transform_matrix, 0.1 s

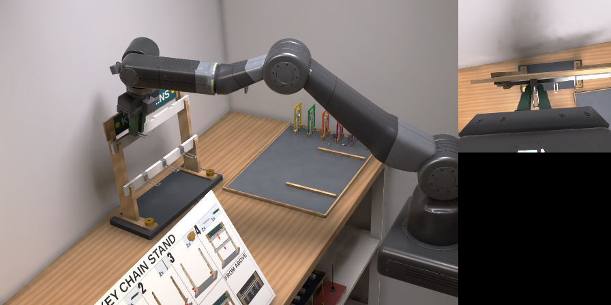R 813 179 283, 26 -2 -97, -8 -100 -1, 13. Base. Camera -242 1352 1107, 47 -72 -51, -86 -51 -8
matrix: 0.963 -0.084 0.256 0.813 -0.083 -0.996 -0.015 0.179 0.257 -0.006 -0.966 0.283; gripper: 0.013
base: 0.000 0.000 0.000

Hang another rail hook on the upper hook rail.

matrix: 0.963 -0.084 0.257 0.813 -0.083 -0.996 -0.015 0.180 0.257 -0.007 -0.966 0.275; gripper: 0.000
